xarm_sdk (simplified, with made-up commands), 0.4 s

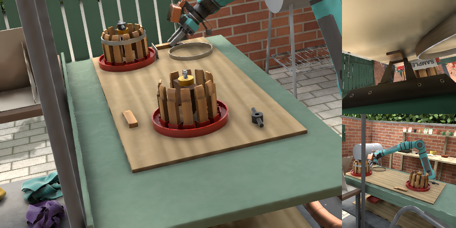R 738 -516 30, 75 24 -62, -30 95 0, 25. Base. Camera 521 1639 711, 11 -90 -42, -99 -6 -12
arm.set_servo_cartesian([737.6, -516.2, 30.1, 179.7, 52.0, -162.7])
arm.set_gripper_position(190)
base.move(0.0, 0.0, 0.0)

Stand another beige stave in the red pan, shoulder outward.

arm.set_servo_cartesian([728.3, -492.6, 59.5, 173.1, 50.8, -168.1])
arm.set_gripper_position(0)
base.move(0.0, -0.1, 0.0)
